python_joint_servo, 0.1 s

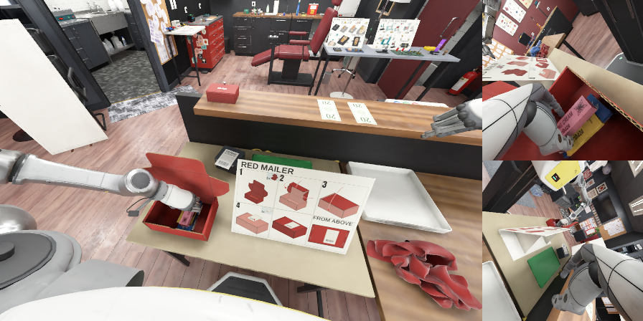R joints 74 91 -84 69 -27 82 51, 598 -485 357, 38 17 -91, -28 96 6, 22, tips 14 24 134, 16 78 135, 7 47 81, -11 43 72. L joints 53 86 -103 122 -58 10 81, 380 260 53, 27 -3 -96, 7 100 -1, 26, tips 14 -22 134, 16 -80 136, 7 -47 79, -11 -44 71. Torso joints 733. Base. Head 10 48. Camera 132 13 659, 66 12 -75, 17 -98 0
right.servo_j([1.292, 1.580, -1.469, 1.197, -0.465, 1.424, 0.892])
right.gripper.move(0.022)
right.move_thumb(0.014, 0.024, 0.134)
right.move_index(0.016, 0.078, 0.135)
right.move_middle(0.007, 0.047, 0.081)
right.move_ring(-0.011, 0.043, 0.072)
left.servo_j([0.920, 1.507, -1.795, 2.125, -1.018, 0.179, 1.418])
left.gripper.move(0.026)
left.move_thumb(0.014, -0.022, 0.134)
left.move_index(0.016, -0.080, 0.136)
left.move_middle(0.007, -0.047, 0.079)
left.move_ring(-0.011, -0.044, 0.071)
torso.move(0.733)
base.move(0.000, 0.000, 0.000)
head.move(0.175, 0.838)

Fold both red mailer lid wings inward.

right.move_ring(-0.011, 0.043, 0.071)
left.servo_j([0.927, 1.509, -1.799, 2.128, -1.021, 0.179, 1.425])
left.gripper.move(0.025)
left.move_thumb(0.014, -0.021, 0.134)
left.move_index(0.016, -0.079, 0.136)
left.move_middle(0.007, -0.047, 0.080)
